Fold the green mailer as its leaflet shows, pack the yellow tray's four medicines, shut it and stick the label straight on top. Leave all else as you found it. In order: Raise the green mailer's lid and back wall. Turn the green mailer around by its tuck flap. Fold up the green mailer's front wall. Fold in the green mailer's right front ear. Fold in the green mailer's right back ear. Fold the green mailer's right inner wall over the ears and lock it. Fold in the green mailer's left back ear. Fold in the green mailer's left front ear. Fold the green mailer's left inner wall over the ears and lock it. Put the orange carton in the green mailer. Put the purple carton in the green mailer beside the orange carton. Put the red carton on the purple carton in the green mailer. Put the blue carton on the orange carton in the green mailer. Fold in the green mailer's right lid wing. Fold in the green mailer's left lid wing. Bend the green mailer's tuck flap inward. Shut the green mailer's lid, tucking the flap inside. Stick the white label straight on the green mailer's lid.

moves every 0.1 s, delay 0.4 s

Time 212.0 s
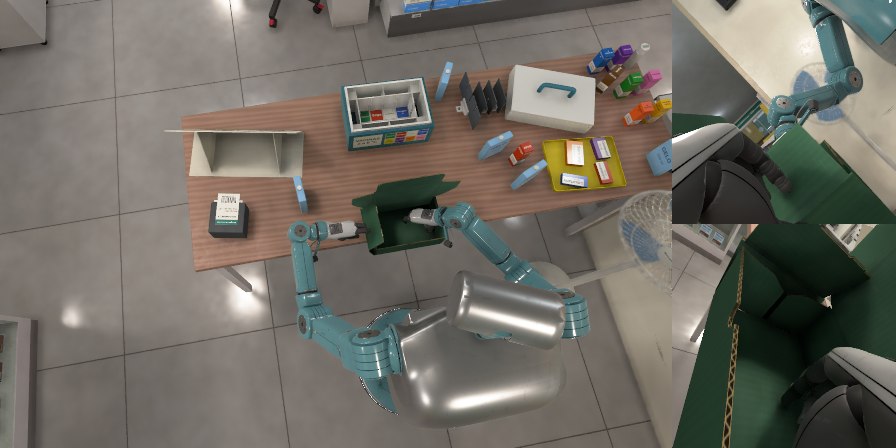C573 R574870362499600501408498540049t515501624i515586625m506544572e649836308 L526850350563577511424564488020t515477625i515429625m506456574e487831276

L507506503497500515500i500500501
L506505503497500517500
L505504503497500518500
L505504503496500518500
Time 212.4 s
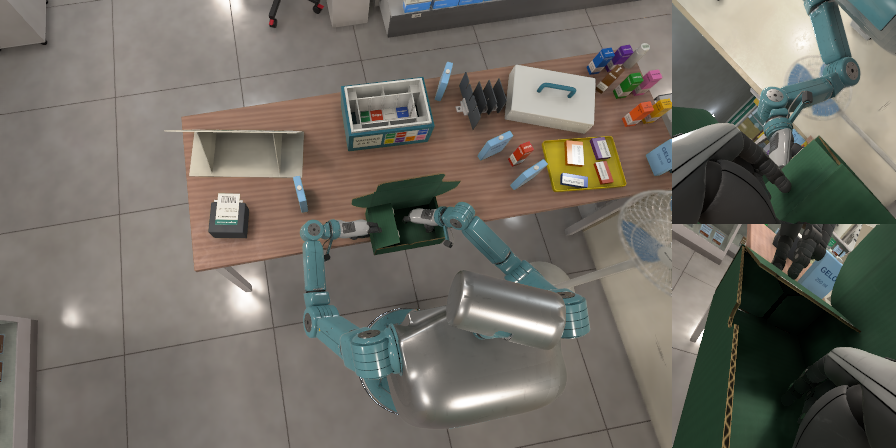C573 R574870362499600501408498540049t515501624i515586625m506544572e649836308 L534853351559580510421560487020t515477625i515428625m506456574e491833277

L504504502497500515500
L502504502498500511500i500499500
L501504502498500506500
hold
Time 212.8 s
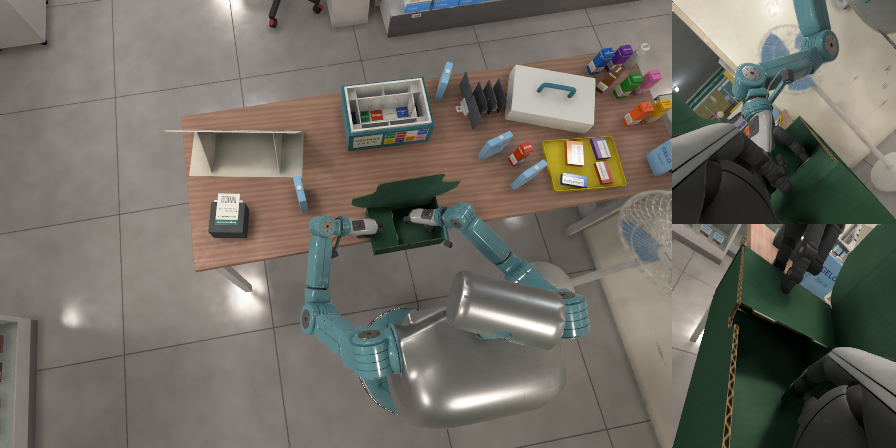C573 R574870362499600501408498540049t515501624i515586625m506544572e649836308 L536855351538592507409539485020t515478625i515429626m506456574e489831279

Li500499500
hold
Lt500496500i500501500
L499504501499500503500t500494500i499500500
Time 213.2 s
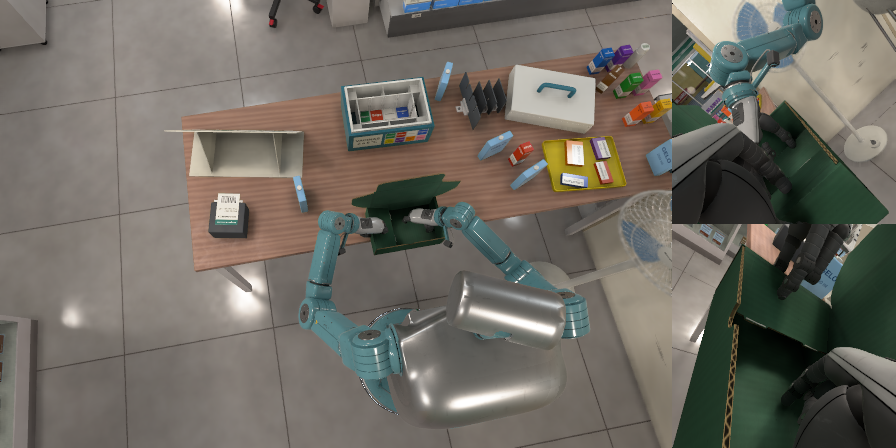C573 R574870362499600501408498540049t515501624i515586625m506544572e649836308 L537856351523597504404523484020t515478625i515429626m506456574e488829282

L499504501499500507500i499500500
L498504501498500510500t501494499i501507499
L498504502497500512500i501508498m500500498
L498504502497500513500t500496499
L497504501497500513500m500500497
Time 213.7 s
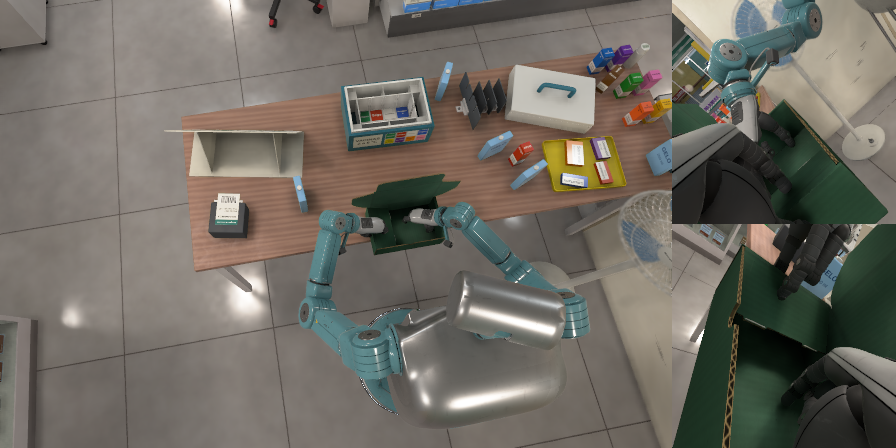C573 R574870362499600501408498540049t515501624i515586625m506544572e649836308 L537856351521598504404521484017t515475625i515429625m506456574e488829282

L496504501497500512500t500498499
L496503501498500509500t500498499i501506499
L497503501
L497503501500500499500
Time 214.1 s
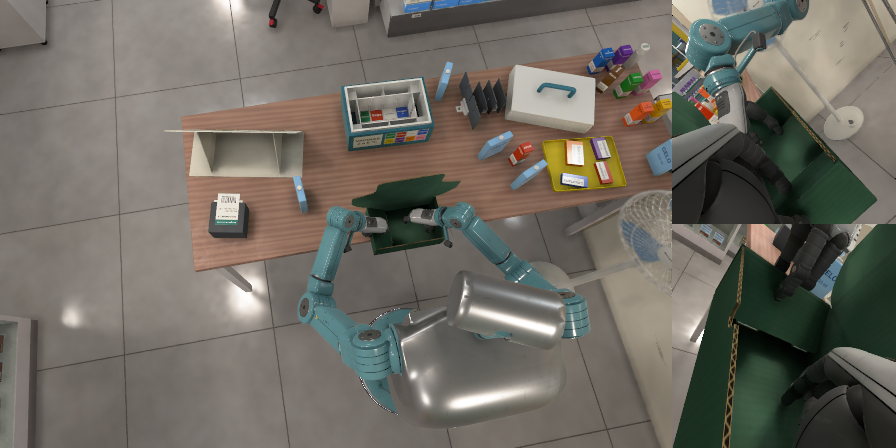C573 R574870362499600501408498540049t515501624i515586625m506544572e649836308 L536857351505600501401505484013t515471624i515431625m506456573e488827286

L496503501500500496500
L496504501500500495500
L496504501500500496500
L496503501500500496500
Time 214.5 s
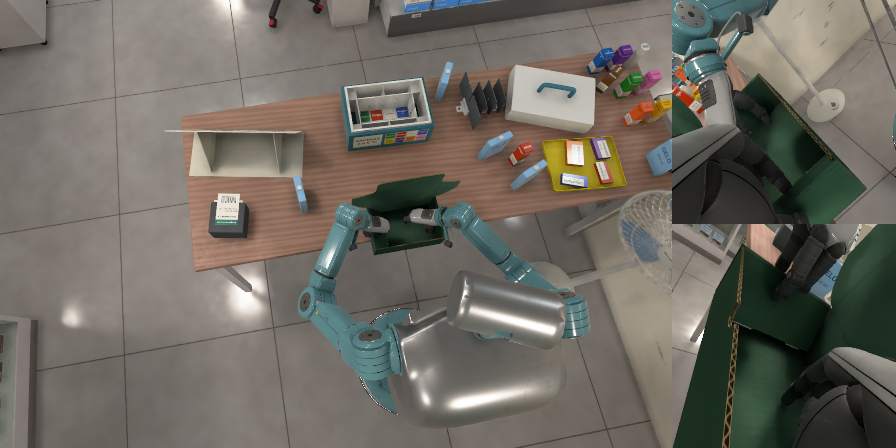C573 R574870362499600501408498540049t515501624i515586625m506544572e649836308 L535857351492600499402492484010t515468623i515430625m507456571e488826288

hold
hold
hold
hold
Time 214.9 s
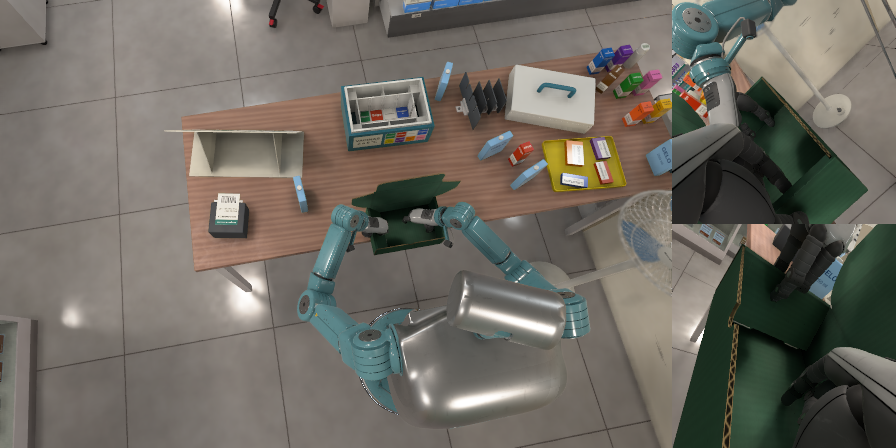C573 R574870362499600501408498540049t515501624i515586625m506544572e649836308 L535858351498600500401498483010t515468623i515430625m507456571e488826287

L498504501499500501500m500500499
L498505501499500502500
L499506502499500503500m500500499
L499507502499501503500m500500499
L499508501498501504500
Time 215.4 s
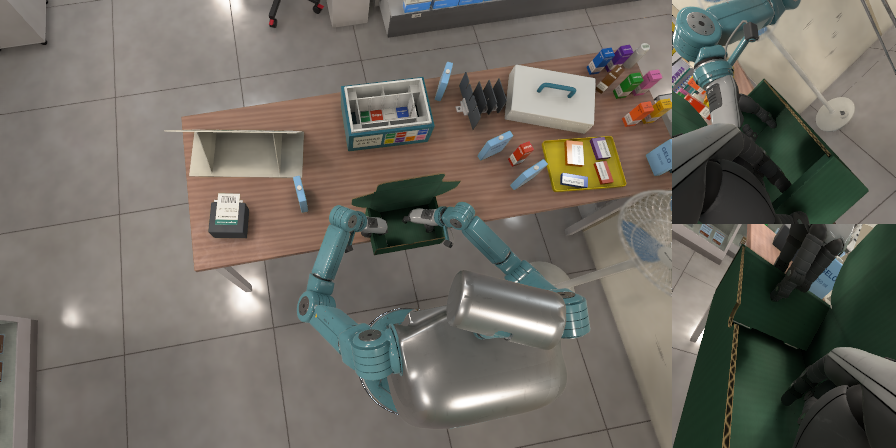C573 R574870362499600501408498540049t515501624i515586625m506544572e649836308 L535858351500600501401500483010t515468623i515430625m507456571e487827286

L499509501498500504500
L499508501499500503500i500502500
L499506501499500502500
hold
